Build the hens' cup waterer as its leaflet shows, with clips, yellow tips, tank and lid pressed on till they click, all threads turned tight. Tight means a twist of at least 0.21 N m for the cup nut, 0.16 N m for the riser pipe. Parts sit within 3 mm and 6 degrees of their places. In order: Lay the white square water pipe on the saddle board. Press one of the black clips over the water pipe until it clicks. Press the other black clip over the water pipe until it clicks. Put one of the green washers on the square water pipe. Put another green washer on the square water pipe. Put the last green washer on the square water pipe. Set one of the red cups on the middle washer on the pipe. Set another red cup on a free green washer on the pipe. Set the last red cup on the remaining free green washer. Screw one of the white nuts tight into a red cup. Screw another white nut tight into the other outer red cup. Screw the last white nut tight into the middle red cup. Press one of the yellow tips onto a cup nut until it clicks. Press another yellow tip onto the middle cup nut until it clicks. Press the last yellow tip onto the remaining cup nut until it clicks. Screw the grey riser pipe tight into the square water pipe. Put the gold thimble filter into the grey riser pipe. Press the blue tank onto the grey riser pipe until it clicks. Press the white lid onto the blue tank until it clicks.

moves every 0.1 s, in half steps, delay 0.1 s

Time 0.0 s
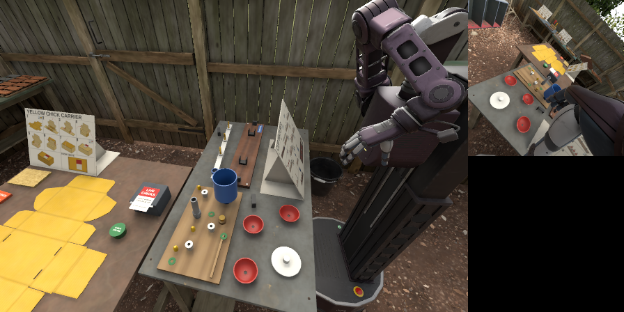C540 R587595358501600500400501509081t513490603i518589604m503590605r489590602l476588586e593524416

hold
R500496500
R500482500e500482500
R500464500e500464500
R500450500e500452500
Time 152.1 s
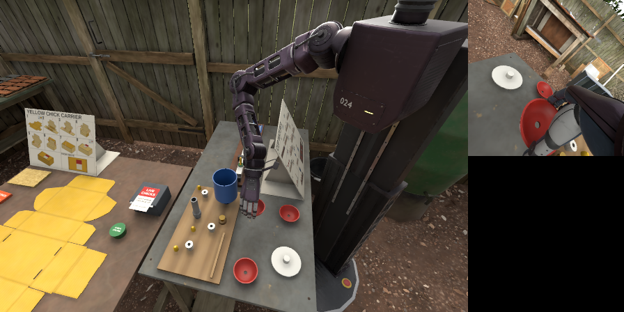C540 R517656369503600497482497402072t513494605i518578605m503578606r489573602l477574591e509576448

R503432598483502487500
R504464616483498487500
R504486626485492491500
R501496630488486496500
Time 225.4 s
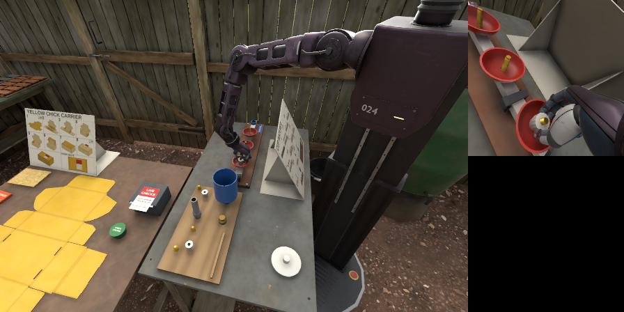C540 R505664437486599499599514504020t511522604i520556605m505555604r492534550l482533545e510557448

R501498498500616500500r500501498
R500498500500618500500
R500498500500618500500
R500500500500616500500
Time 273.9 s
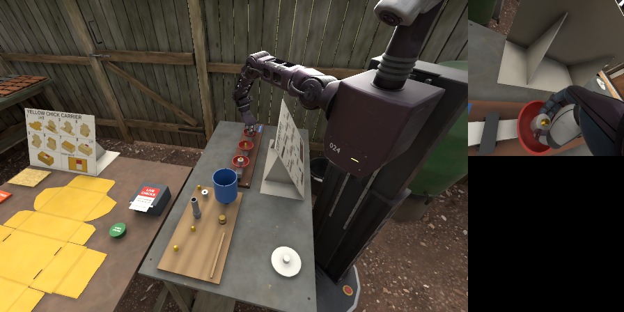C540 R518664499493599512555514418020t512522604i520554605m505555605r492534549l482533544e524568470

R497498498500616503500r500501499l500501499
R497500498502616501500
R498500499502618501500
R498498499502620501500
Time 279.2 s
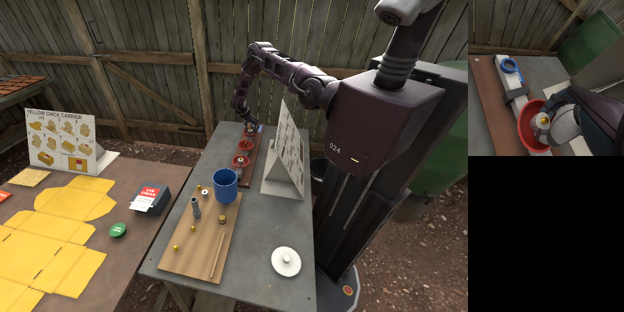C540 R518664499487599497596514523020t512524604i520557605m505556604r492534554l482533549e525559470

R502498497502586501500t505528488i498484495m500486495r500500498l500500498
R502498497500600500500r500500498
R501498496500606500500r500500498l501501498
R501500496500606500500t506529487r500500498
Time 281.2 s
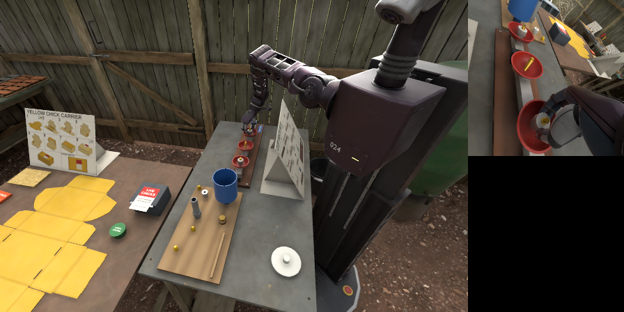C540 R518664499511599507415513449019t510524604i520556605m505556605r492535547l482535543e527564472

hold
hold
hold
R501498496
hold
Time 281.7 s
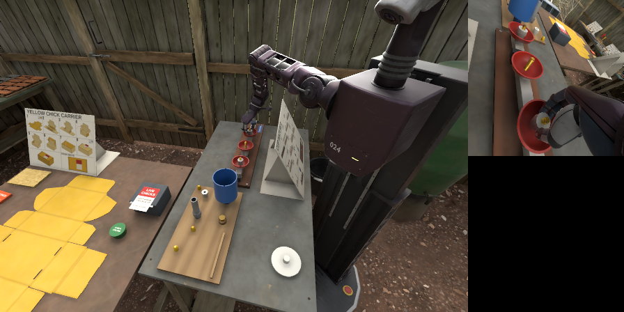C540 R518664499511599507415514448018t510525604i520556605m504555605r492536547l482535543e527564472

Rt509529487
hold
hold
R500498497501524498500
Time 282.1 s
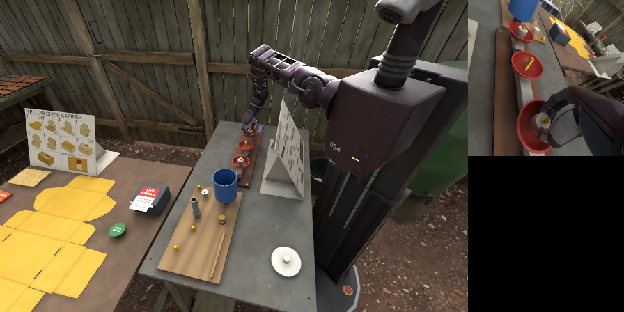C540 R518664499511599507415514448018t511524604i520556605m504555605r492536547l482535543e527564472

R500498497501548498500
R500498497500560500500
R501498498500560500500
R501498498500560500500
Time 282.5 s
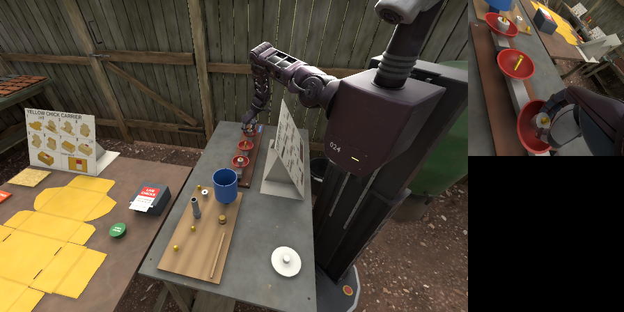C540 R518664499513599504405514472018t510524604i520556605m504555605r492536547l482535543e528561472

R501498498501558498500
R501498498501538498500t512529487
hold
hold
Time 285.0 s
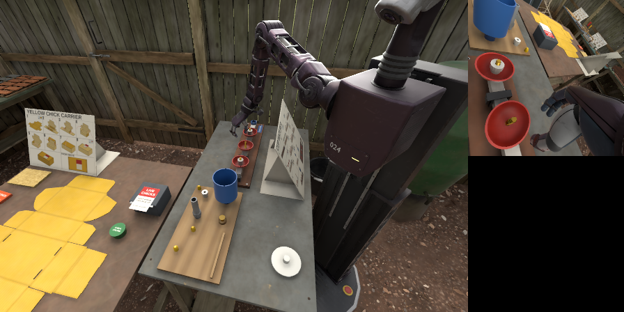C540 R504653473511599509408513462038t512514605i520565605m505564605r492534555l482533550e532542469

R443518390506454502500
R443518390503458500500
R443516390501460498500
R443516388498462496500e455548483
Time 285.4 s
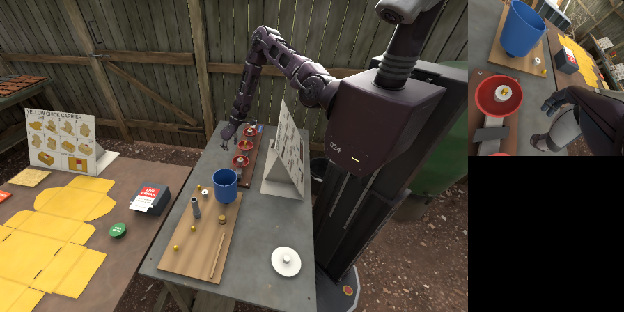C540 R492656451506599515425515435038t512514605i520565605m505564605r492534555l482533550e529548470

R444518389496462495500
R445518387496460495500
R443514388495458496500
R446518390495458496500
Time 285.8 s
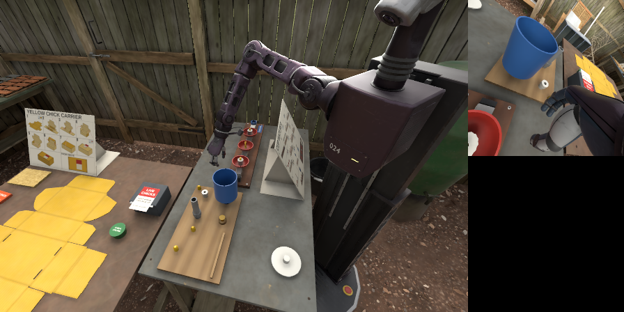C540 R480660429506599515447516417038t512514605i520565605m505564605r492534555l482533550e521561468

R447522391495460496500
R453528403497466498500
R461534422498472499500
R476534449499480502500
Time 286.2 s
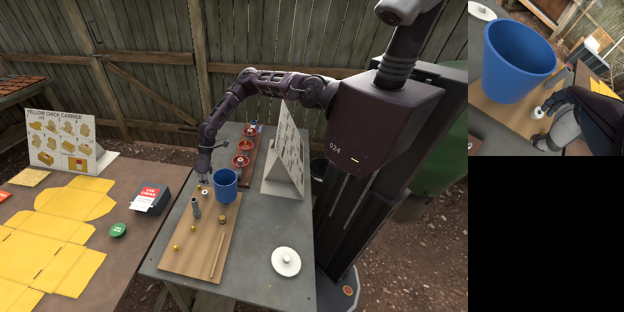C540 R469665408505599514473515405038t512514605i520565605m505564605r492534555l482533550e515584461

R491532475
R499524492502496501500
hold
hold
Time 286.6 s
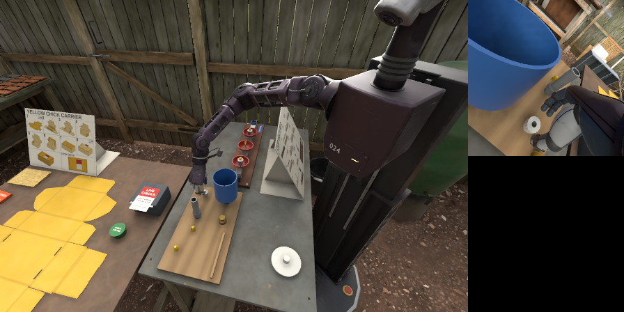C540 R466671401503599514482514403038t512514605i520565605m505564605r492534555l482533550e512594454

R501500498499500502500
R503500500
hold
R503502500
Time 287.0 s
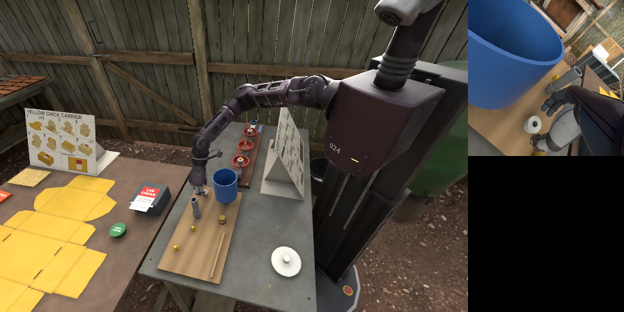C540 R466672401503599514482514403038t512514605i520565605m505564605r492534555l482533550e512595454

R501518498
R502534497
R502534497
R503522500
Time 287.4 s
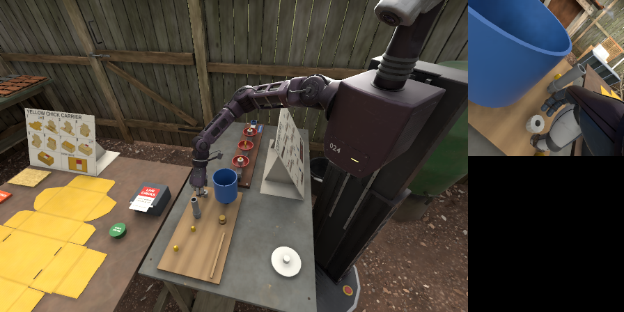C540 R466675401503599514482514403038t512514605i520565605m505564605r492534555l482533550e512597453

R503510500
hold
R501500498
hold
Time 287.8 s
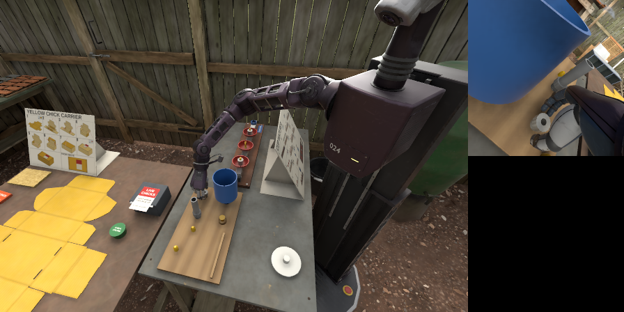C540 R466679401503599514482514403038t512514605i520565605m505564605r492534555l482533550e513599452

hold
Rt500512500i500489500m500489500
R501498498500502500500
Rt500511500i500489500m500490500
R501498498500500500500t501505498i500498499m500499499
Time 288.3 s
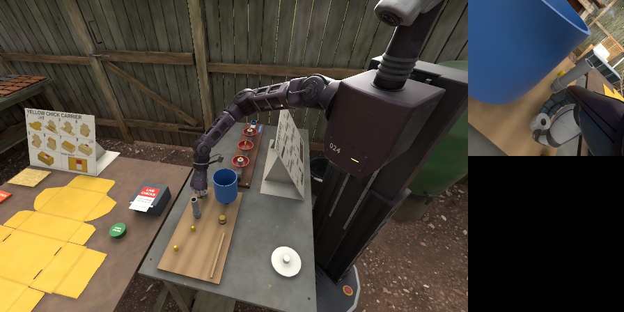C540 R466679401503599514482514403022t512521605i520557606m505556605r492534555l482533550e513599452

Rt501512496i499496498m500497498r500500498l500500498
Rt502519494i498493498m500494497
Rt502517495i498492498r500500497
Ri499490497m500492497l500500498
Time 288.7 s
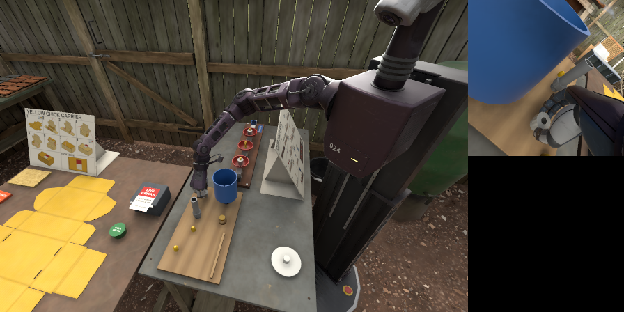C540 R466679401503599514482514403020t512524604i520558605m505556605r492534554l482533548e513599452

Ri499489497r500500498
Rr500500498l501500498
hold
Rt502516495r500500498l500501498
hold
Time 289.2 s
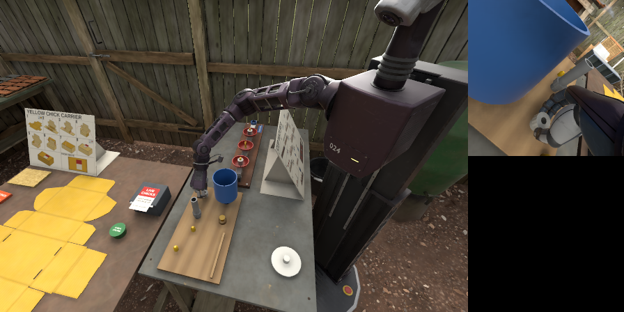C540 R466679401503599514482514403020t512524604i520557605m505556605r492534551l483533546e513599452

R501488498r500500498l500500498
R501466498500504500500
R503434500500512500500r500501498l500501498
R506406502499520502500
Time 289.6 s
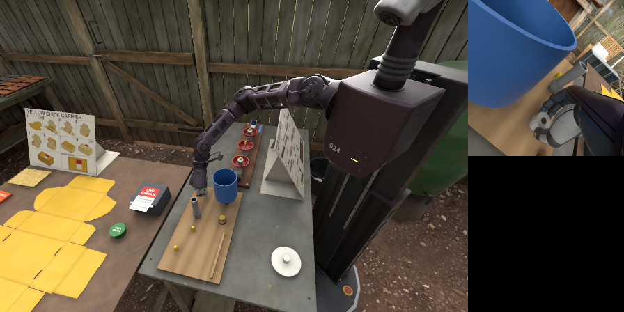C540 R466674401503599514480514403020t512524604i520557605m505556605r492534549l482534544e512597453

R511388509498528503500
R519380515498534503500
R534386528498538503500r499501499
R551400542496536505500
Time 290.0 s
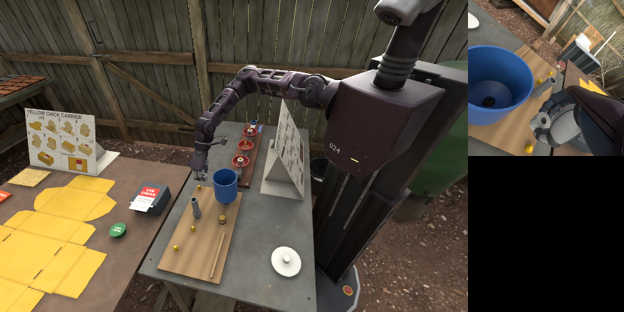C540 R468651403503599512460512409020t512524604i520557605m505556605r492535547l482535543e515580462

R569426561495532506500e558356530
R584464575496526505500e564378519
R593494582498518503500
R595510583497506500500
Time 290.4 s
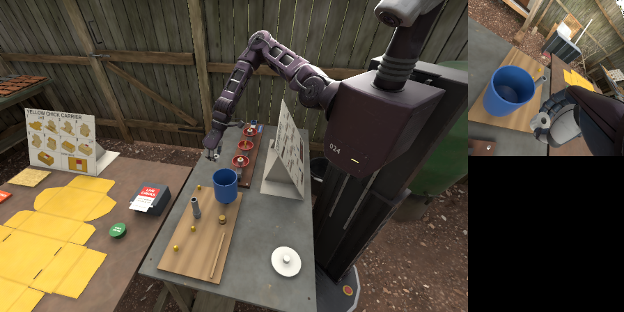C540 R483639417500600509441508419020t512524604i520557605m505555605r491536547l482535543e526552469

R594516585498494499500
R590518590500484497500e505434474
R584520590500476497500e475448463
R581520595499468494500e463470466
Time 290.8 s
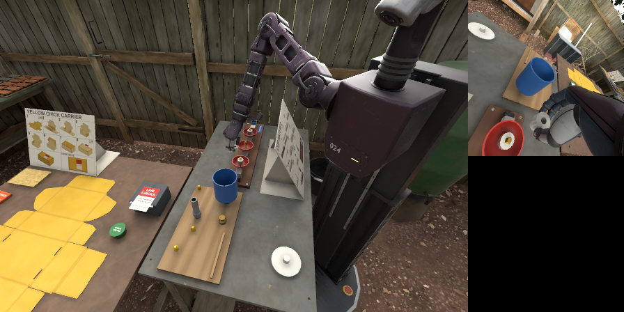C540 R501642436500600507446506416020t512524604i520557605m505555605r491536547l482535543e535538469

R562518603501462496500
R539518611501460496500
R517522606501464496500
R501528587500472497500
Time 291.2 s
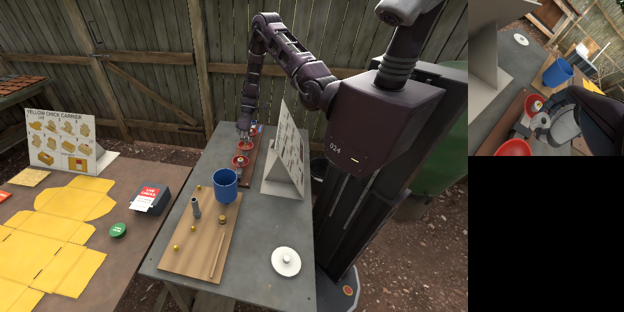C540 R512645457500600507469507405020t512524604i520557605m505555605r491536547l482535543e529535464

R494532556501480498500
R495532526501490498500
R498524506500496500500
hold
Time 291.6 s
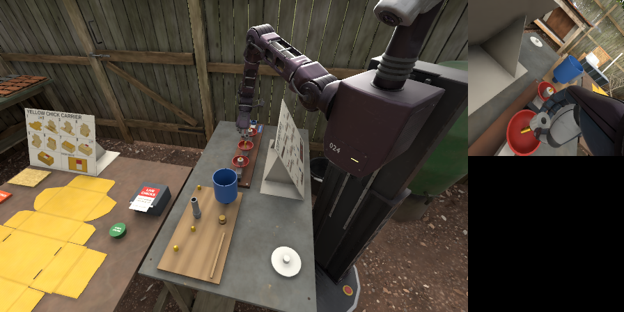C540 R512652468501600506481506402020t512524604i520557605m505555605r491536547l482535543e525545466

R500502497502500501500
hold
hold
hold
hold
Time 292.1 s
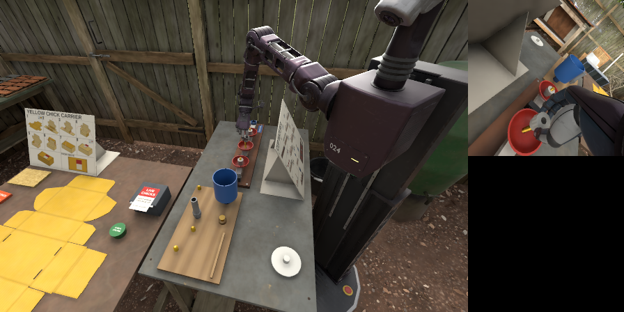C540 R512653468500600507482507402020t512524604i520557605m505555605r491536547l482535543e524546466

R497502500
R496506502
hold
hold
hold
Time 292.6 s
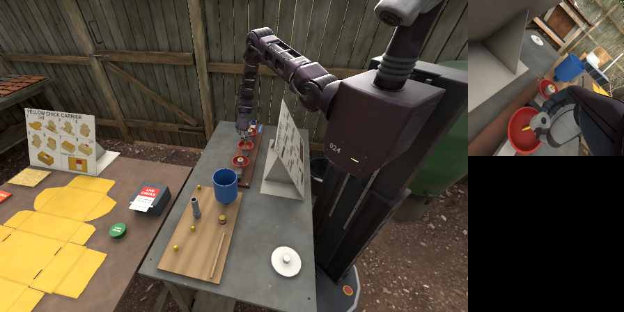C540 R511654469500600507482507402020t512524604i520557605m505555605r491536547l482535543e524547466

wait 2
R500500497
R500504497
R501510498
R501512498
R500510497
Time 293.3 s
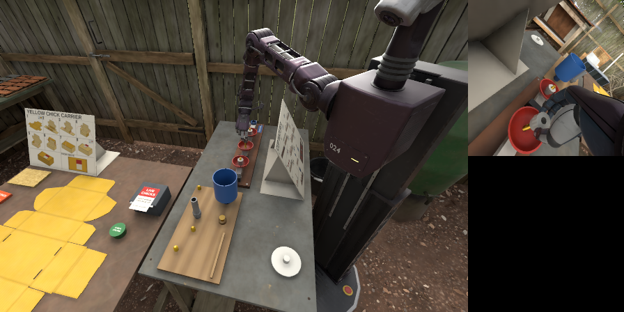C540 R511655468500600507482507402020t512524604i520557605m505555605r491536547l482535543e524548467

R500510497
R500510497
R501510498
R501510498
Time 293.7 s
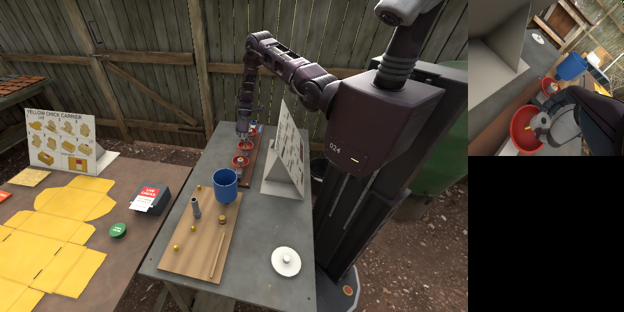C540 R511657468500600507482507402020t512524604i520557605m505555605r491536547l482535543e524550467

R501512498
R500512497
R500510497
R500510497
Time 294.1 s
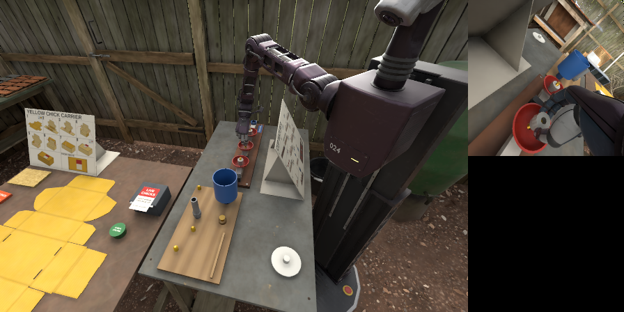C540 R511660469500600507482507402020t512524604i520557605m505555605r491536547l482535543e524553468

R501510498t503515496i498489497
R501510498
R501510498
R500510497
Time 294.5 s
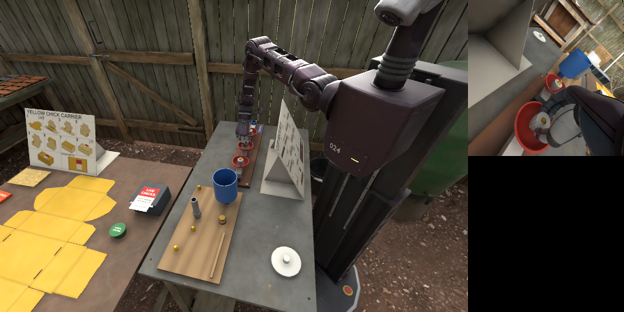C540 R511662469500600507482507402020t513524604i520557605m505555605r491536547l482535543e523555468

hold
R501502498
hold
hold
R501500498500512500500
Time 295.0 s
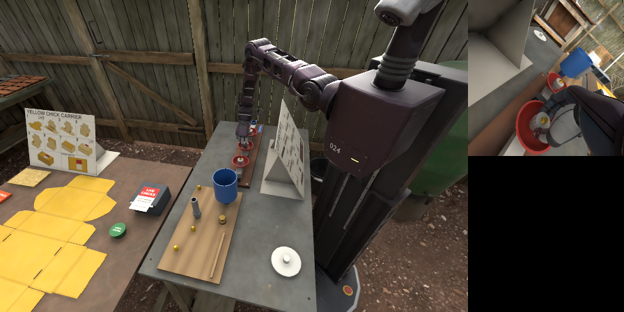C540 R511663469500600507482507402020t513524604i520557605m505555604r491536547l482535543e523556468

R501500498500526500500
R501500498500550500500t502514496i499490497m500494498
R501500498500572500500
R501498498500588500500i498491497
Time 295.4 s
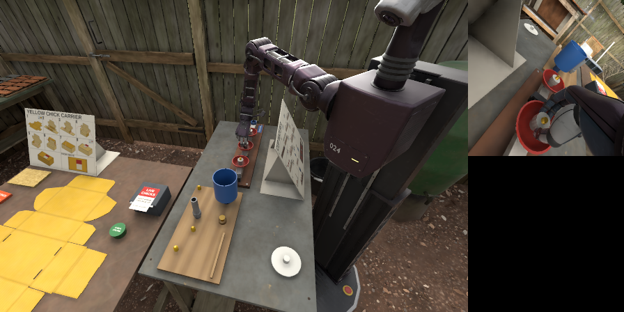C540 R511663469502600506464507407020t513524604i520556605m505555605r491536547l482535543e524556469

R500498500500596500500
R501500498500600500500
R503500500502598501500
R503500500500598500500
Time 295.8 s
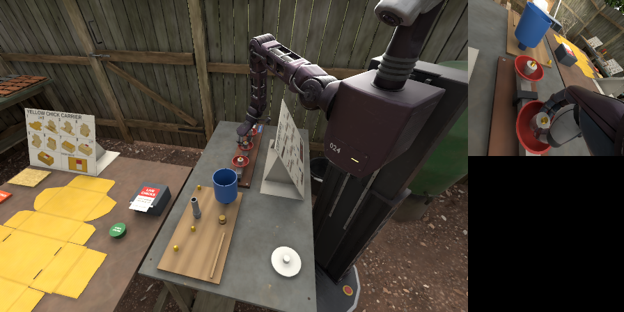C540 R511663469505600504414506449019t512524604i520556605m505555605r491536547l482535543e528553470

R501500498501598498500
R501500498501596498500
R504500498501586498500
R504500498502554501500
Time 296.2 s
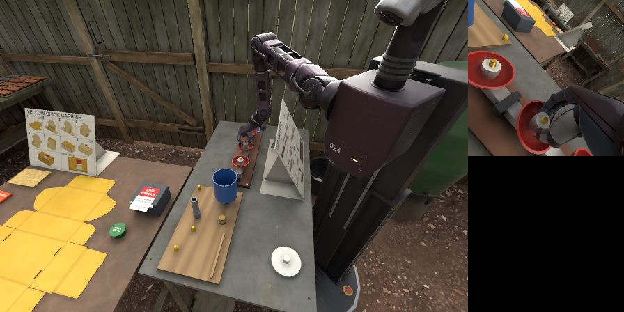C540 R512663469507600500401507515020t512524604i519557605m505555605r491536547l482535543e529552471

R501500498502522501500
hold
hold
R501500498500498500500t501510498i499493499m500496499
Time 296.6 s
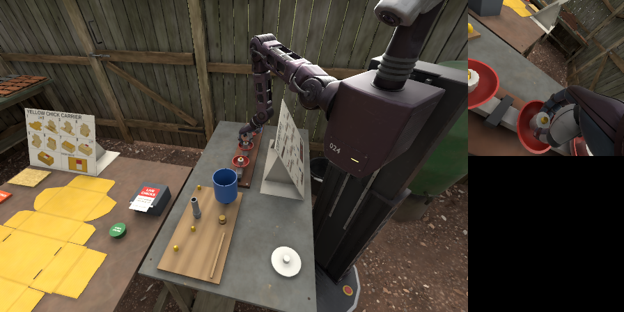C540 R512663469506600499408507539020t513524604i520557605m505555605r491536547l482535543e528553470

R498500499500492500500t500503499i500498499m500499499
R498498499498474499500t500499500i500501500m500501500
R498498499500450497500t500497500i500503500m500503500
R498498496500420497500t500495500i500505500m500505500
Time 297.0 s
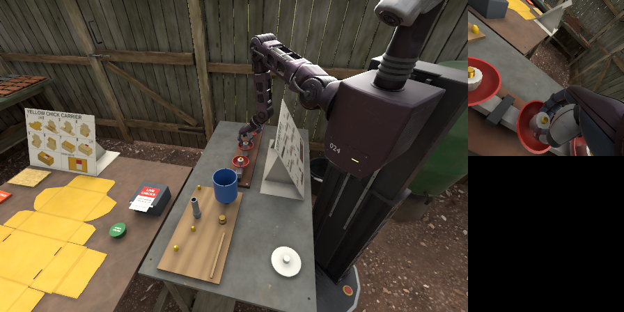C540 R512663469507600499405507531022t513522604i520558605m505556605r491536547l482535543e528552470

R496498495498396496500t500494500i500506500m500507500r500500503l500499503
R498498496499384494500i500503500r500499503
R500498497502380494500i500500501m500502500r500498506l500498505
R501498496504382495500t500499500i500499500r500500503l500499502
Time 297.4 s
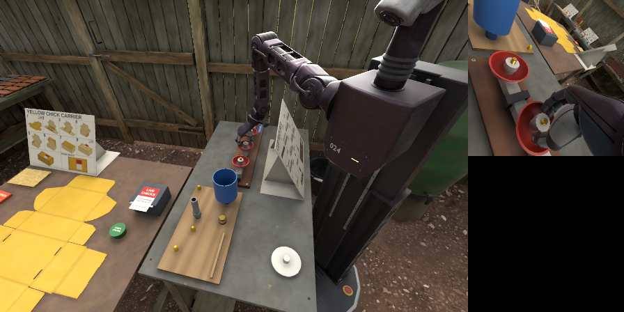C540 R511663468509600504407509465034t513517605i520564605m505562605r491535549l482534545e529551471

R502498494504382495500r500500503
R503500492502380497500r500500502l501500501
R503500492502380497500l501500502
R504498495501382498500r500500502
